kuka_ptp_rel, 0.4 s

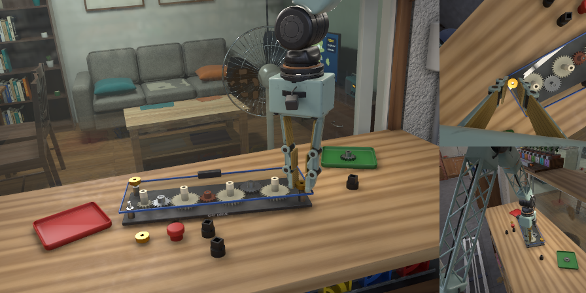R joints -38 33 117 0 30 -93, 557 412 70, 0 0 -100, 75 66 0, 26. Torso joints 125. Base. Camera -227 786 495, 91 -22 -36, -26 -96 -7

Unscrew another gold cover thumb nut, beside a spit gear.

PTP_REL {A1 0.02, A2 -0.01, A3 0.01, A4 0.07, A5 0.04, A6 -35.70}
GRIP(0.0)
